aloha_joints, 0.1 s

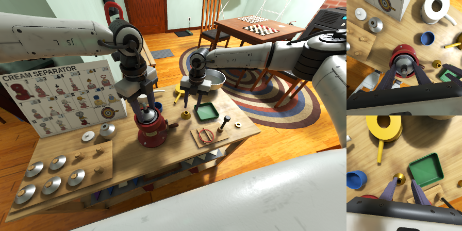R joints 95 38 -110 84 -84 74 -101, 527 -227 58, 0 0 -100, -56 -83 0, 50. L joints 108 11 -106 86 -71 79 -68, 456 5 165, 0 0 -100, 66 -76 0, 57. Torso joints 267. Base. Head -15 52. Camera 143 -20 520, 60 -16 -78, -26 -96 0
[1.892, 0.184, -1.853, 1.507, -1.236, 1.381, -1.180, 0.45, 1.658, 0.655, -1.914, 1.460, -1.470, 1.289, -1.765, 0.39, 0.267, 0.000, 0.000, 0.000, -0.267, 0.901]

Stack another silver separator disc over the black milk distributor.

[1.889, 0.186, -1.856, 1.509, -1.239, 1.378, -1.181, 0.57, 1.657, 0.655, -1.914, 1.458, -1.469, 1.289, -1.766, 0.39, 0.267, 0.000, 0.000, 0.000, -0.267, 0.901]
